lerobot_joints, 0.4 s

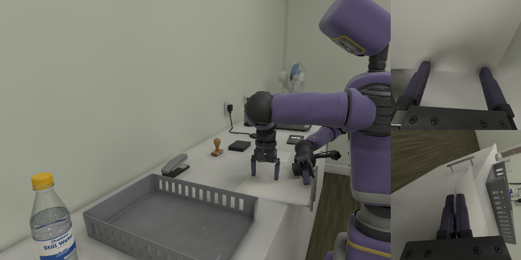R joints 31 54 -69 122 -66 37 -154, 197 8 19, -21 92 -32, 25 37 89, 2. L joints 99 12 -113 98 89 -67 -5, 335 -11 13, 0 1 -100, 100 0 0, 68. Torso joints 299. Camera 110 810 387, 50 -83 -24, -86 -51 -4
{"right_j1.pos": 31.4, "right_j2.pos": 54.2, "right_j3.pos": -69.4, "right_j4.pos": 121.6, "right_j5.pos": -66.1, "right_j6.pos": 37.0, "right_j7.pos": -153.8, "right_grip.pos": 3, "left_j1.pos": 99.2, "left_j2.pos": 12.2, "left_j3.pos": -113.3, "left_j4.pos": 97.8, "left_j5.pos": 89.1, "left_j6.pos": -67.4, "left_j7.pos": -4.5, "left_grip.pos": 100, "t1.pos": 299.3}

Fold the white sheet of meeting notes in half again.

{"right_j1.pos": 30.2, "right_j2.pos": 53.8, "right_j3.pos": -66.7, "right_j4.pos": 120.3, "right_j5.pos": -58.0, "right_j6.pos": 39.4, "right_j7.pos": -152.5, "right_grip.pos": 0, "left_j1.pos": 99.0, "left_j2.pos": 12.1, "left_j3.pos": -113.3, "left_j4.pos": 97.6, "left_j5.pos": 89.0, "left_j6.pos": -67.3, "left_j7.pos": -4.6, "left_grip.pos": 100, "t1.pos": 299.3}
